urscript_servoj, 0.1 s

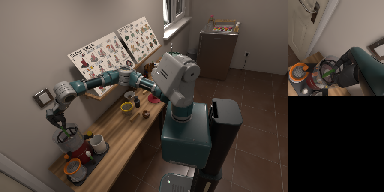R joints 102 18 -81 81 72 -80 55, 630 65 1126, -2 5 -100, 99 17 -1, 0, tips 15 36 124, 16 58 125, 7 45 63, -10 43 56, -22 41 51. Torso joints 669. Base. Camera 45 392 1661, 27 -72 -63, -96 -26 -12
servoj([1.7845, 0.3072, -1.4201, 1.4092, 1.2495, -1.3979, 0.9665])
rq_move(255)
set_thumb([0.015, 0.036, 0.124])
set_index([0.016, 0.058, 0.125])
set_middle([0.007, 0.045, 0.063])
set_ring([-0.010, 0.043, 0.056])
set_little([-0.022, 0.041, 0.051])
set_torso([0.669])
set_base([0.000, 0.000, 0.0000])

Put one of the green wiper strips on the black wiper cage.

servoj([1.8375, 0.1368, -1.4850, 1.1383, 1.2111, -1.4320, 1.0713])
set_thumb([0.017, 0.052, 0.118])
set_index([0.018, 0.043, 0.120])
set_middle([0.007, 0.045, 0.062])
set_ring([-0.010, 0.044, 0.055])
set_little([-0.021, 0.041, 0.051])
set_torso([0.666])
